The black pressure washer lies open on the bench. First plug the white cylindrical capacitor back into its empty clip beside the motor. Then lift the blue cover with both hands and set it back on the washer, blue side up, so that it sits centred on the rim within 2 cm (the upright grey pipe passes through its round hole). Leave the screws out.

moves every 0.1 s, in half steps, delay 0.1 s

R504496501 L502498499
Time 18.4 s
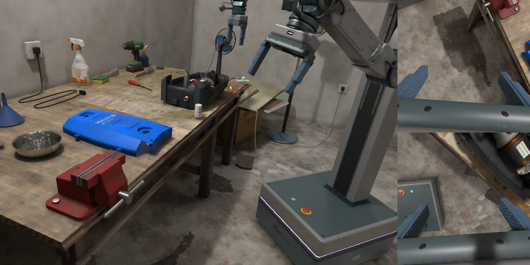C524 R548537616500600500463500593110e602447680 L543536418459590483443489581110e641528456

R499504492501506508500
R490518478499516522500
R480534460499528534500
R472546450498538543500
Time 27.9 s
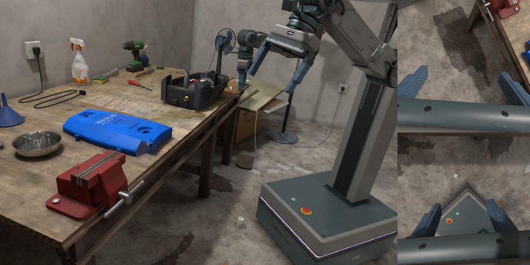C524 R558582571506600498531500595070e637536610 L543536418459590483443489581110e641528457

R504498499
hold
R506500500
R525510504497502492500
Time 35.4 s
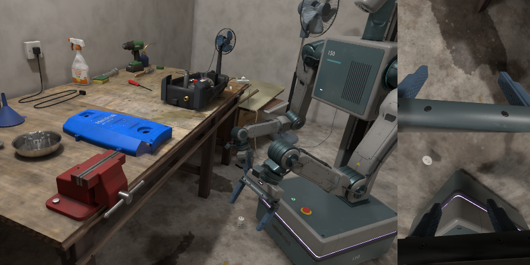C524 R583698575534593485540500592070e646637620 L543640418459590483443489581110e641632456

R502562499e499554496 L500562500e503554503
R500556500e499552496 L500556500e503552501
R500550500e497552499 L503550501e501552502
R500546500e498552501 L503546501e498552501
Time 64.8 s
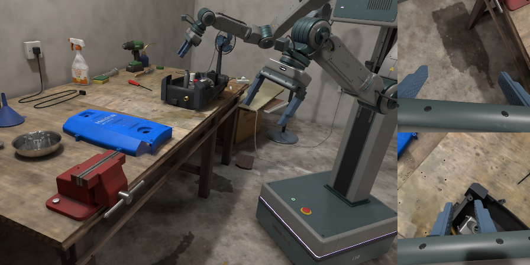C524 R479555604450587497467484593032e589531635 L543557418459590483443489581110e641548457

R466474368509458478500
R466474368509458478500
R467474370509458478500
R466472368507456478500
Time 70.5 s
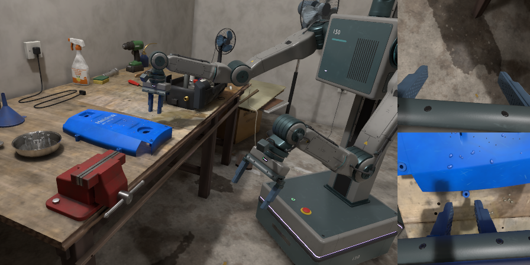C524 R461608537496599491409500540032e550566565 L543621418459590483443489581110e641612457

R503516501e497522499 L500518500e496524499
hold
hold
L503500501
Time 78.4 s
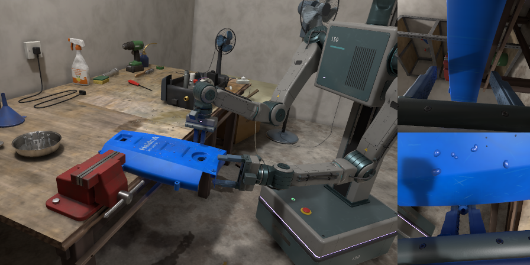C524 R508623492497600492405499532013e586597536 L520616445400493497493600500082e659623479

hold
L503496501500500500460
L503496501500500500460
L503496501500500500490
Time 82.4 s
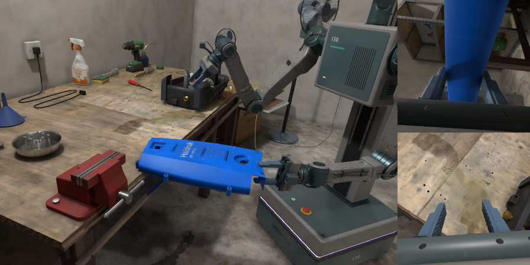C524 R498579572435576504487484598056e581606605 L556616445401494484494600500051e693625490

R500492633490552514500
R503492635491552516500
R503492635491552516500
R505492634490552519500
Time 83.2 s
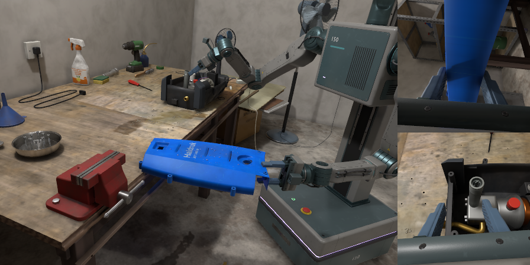C524 R498577615433565535545499589056e591585651 L557616445402493484493600500051e694625490

hold
R502496506
hold
L502496499
hold
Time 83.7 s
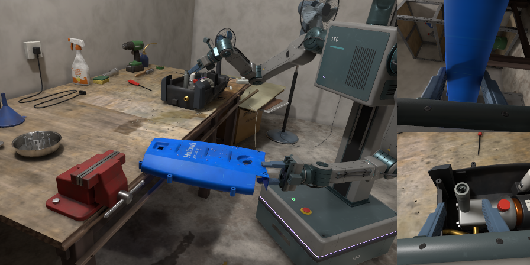C524 R498577618433565537549500587056e592583654 L557616445402493484493600500051e694625489

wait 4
R503496497 L501496497
hold
hold
hold
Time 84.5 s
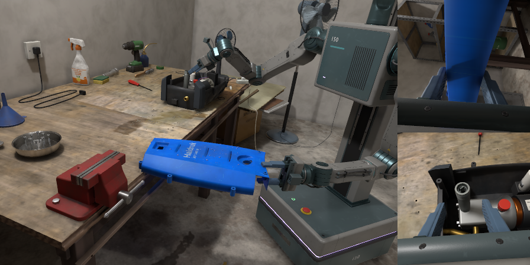C524 R498577618433565537549500587056e592583654 L557616445402493484493600500051e694625489

R486500509
R471504519
R458506525
R458506525
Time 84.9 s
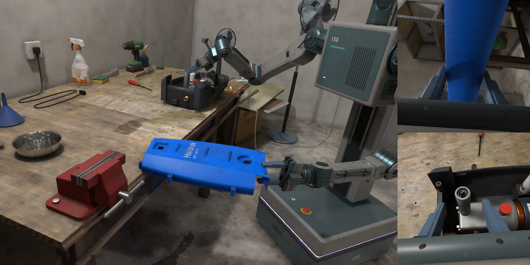C524 R494578621433565537549500587056e591583654 L557616445402493484493600500051e694625489

R465504521
R476504515
R488500508
hold
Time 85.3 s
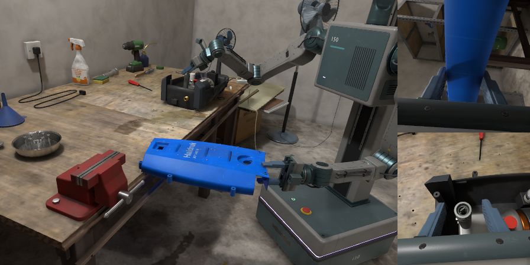C524 R489580624434565537549500587056e590583653 L557616445402493484493600500051e694625489

hold
R502496499501500502460
R502496499501500502460
R502496499500500500460
hold
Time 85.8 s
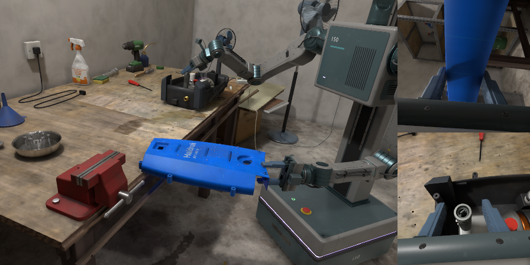C524 R488580624433564537549500587050e590583653 L557616445402493484493600500051e694625489

R502496499500500500461
hold
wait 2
R492496494
R476496487500502500500
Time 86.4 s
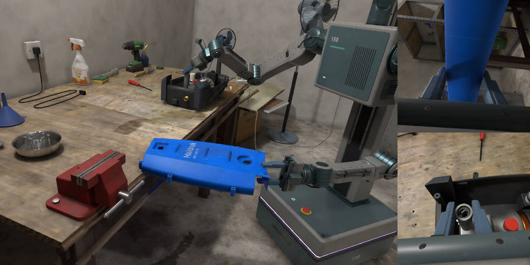C524 R488580624433565537549500587025e590583652 L557616445402493484493600500051e694625489

R457496475 L502498499
R437496459
R422496441501498502500
R411496427 L501498497
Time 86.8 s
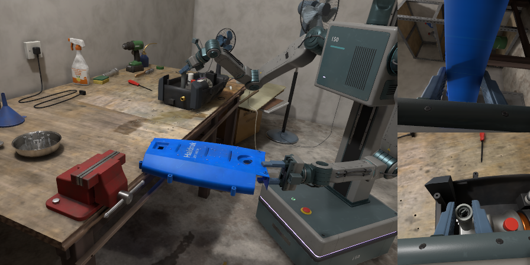C524 R482580621435565539551500586025e582591636 L557616445402493484493600500051e694625489

R409496415499494503500
R413496408499492503500
R419496401498490501500
R425496395498490501500
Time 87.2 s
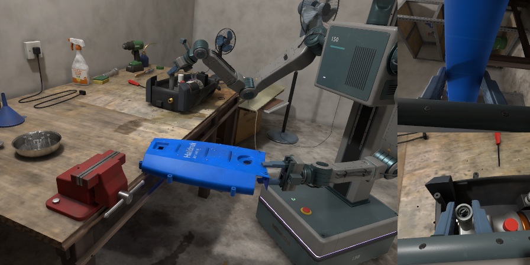C524 R466579608434564539550499586025e571595612 L557616445402493484493600500051e694625489

R433496388498488501500
R444496382498486501500
R454496376498482501500
R464496373498480501500
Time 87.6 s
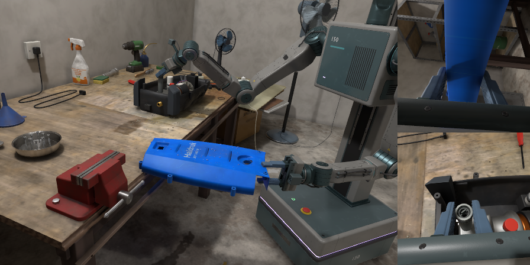C524 R455579590432564536546499589025e564593592 L557616445402493484493600500051e694625490

R473496369498478501500
R485496367498476501500
R500496367497474499500
R513496366497472499500
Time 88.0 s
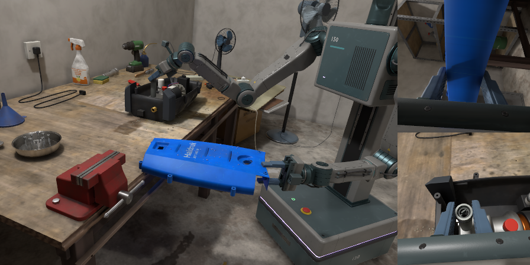C524 R451579570428564528536499593025e563592577 L557616445402493484493600500051e694625490

R527496370497470499500 L501496497
R540496372497470499500
R554496377497468499500
R567496383497466499500
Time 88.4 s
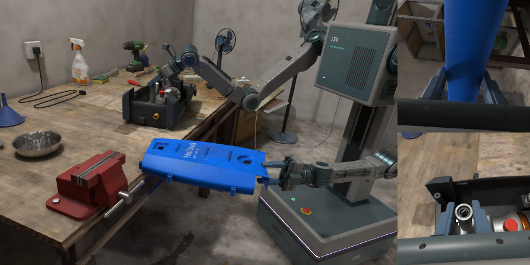C524 R455579549425564517521499598025e568594565 L557616445402493484493600500051e694625489

R579496392497466499500
R586496402497466499500
R584496418497468499500
R577496435497472499500
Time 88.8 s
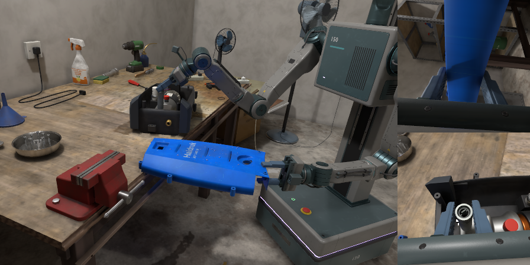C524 R467579532423564503503499600025e577600556 L557616445402493484493600500051e694625489

R560496454497478499500
R548496466497484499500
R536496475497488499500
R527498480
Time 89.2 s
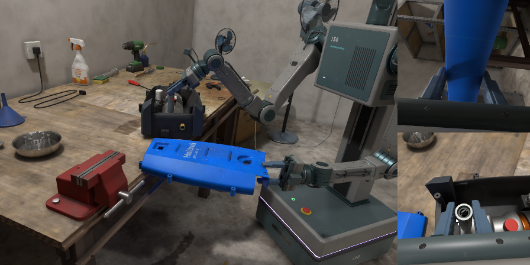C524 R476579525423564494492499600025e583603553 L557616445402493484493600500051e694625489

R518498485
hold
R506498494499498498500
hold
hold
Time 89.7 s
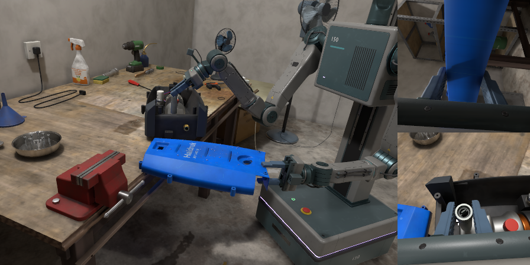C524 R478579524423564492489499599025e584604552 L557616445402493484493600500051e694625490

R507498495499498498525
R510500499499496498500
R525498498497490497500
R545498497494480496500
R573494498492468494500
R598496495491456493500
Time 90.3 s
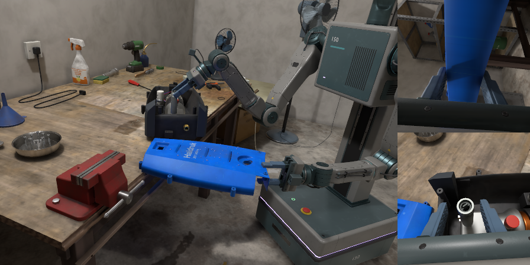C524 R483579523425565486483502598050e586607555 L557616445402493484493600500051e694625489

R617500495491448493500
R624506492493444492500
R626516492497442492500
R623526489500440494484
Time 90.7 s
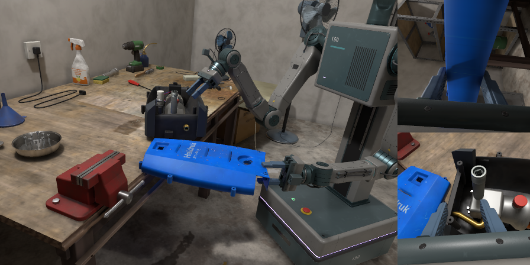C524 R503580522436567462455507589050e593613566 L557616445402493484493600500051e694625490

R617542482503436497500
R608554475504432501500
R595566463502430506500
R580572451499430509500
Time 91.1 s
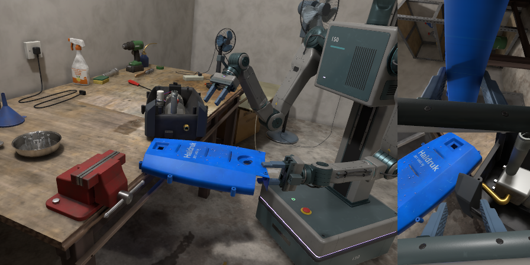C524 R522588519455568442425506566044e602619575 L557616445402493484493600500051e694625490

R568578440495432510500
R562582434493434509500
R556584430488438508500
R552580431487442507500
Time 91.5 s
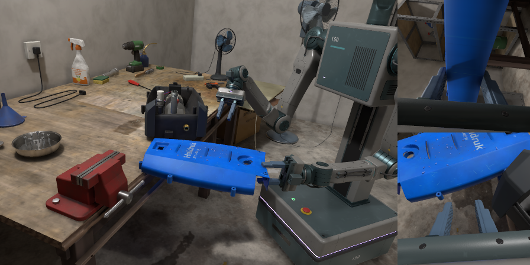C524 R534602509478565427405502530034e612622575 L557616445402493484493600500051e694625490

R541568441489452506500
R534552456491464505500
R519530476494478502500
hold
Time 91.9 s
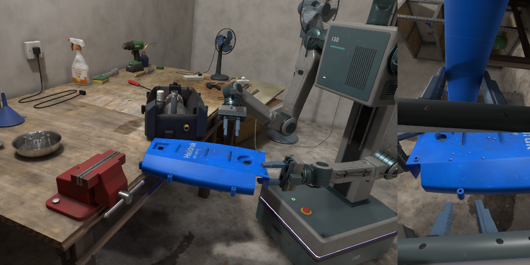C524 R541614499498559420400500503034e617623572 L557616445402493484493600500051e694625489

hold
hold
hold
hold
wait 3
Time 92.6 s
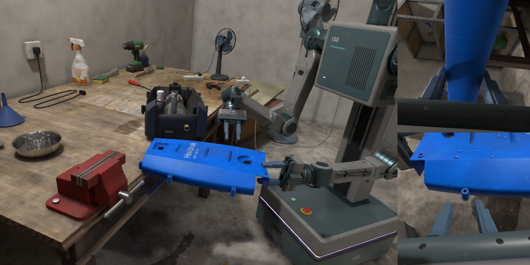C524 R541615498500559419400500500034e616623572 L557616445402493484493600500051e694625490

R500510483
R500522468
R501528460
R500526464
R501518472
